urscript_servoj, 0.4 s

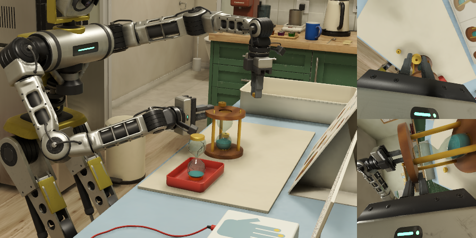R joints 34 8 -41 88 -91 34 35, 502 130 939, 31 95 0, 0 0 -100, 12. L joints 107 29 -108 50 -72 92 68, 589 274 982, 0 0 -100, 76 -65 0, 24. Torso joints 348. Base. Camera 1401 -1405 1451, -53 80 -29, 83 56 3
servoj([0.5938, 0.1423, -0.7198, 1.5437, -1.5966, 0.5936, 0.6118]) # right
rq_move(228) # right
servoj([1.8637, 0.5046, -1.8861, 0.8688, -1.2648, 1.6049, 1.1881]) # left
rq_move(200) # left
set_torso([0.348])
set_base([0.000, 0.000, 0.0000])

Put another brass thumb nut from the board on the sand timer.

servoj([0.5914, 0.1413, -0.7185, 1.5427, -1.5940, 0.5921, 0.6088]) # right
rq_move(255) # right
servoj([1.9022, 0.3330, -1.9541, 0.7877, -1.1575, 1.6055, 2.1651]) # left
rq_move(254) # left
set_torso([0.349])
set_base([0.000, 0.000, 0.0001])
